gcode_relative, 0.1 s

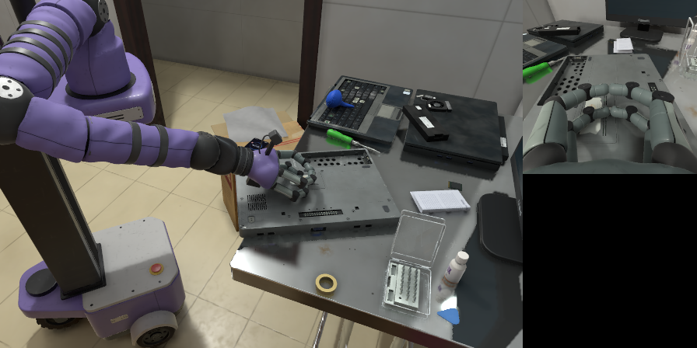R 433 -400 760, 88 -26 -39, -29 -96 0, 0, tips 18 -7 130, 18 6 130, -18 8 131, -18 -8 131. Camera 86 -946 1311, 30 71 -64, 92 -39 -1

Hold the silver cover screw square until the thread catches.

G4 P0
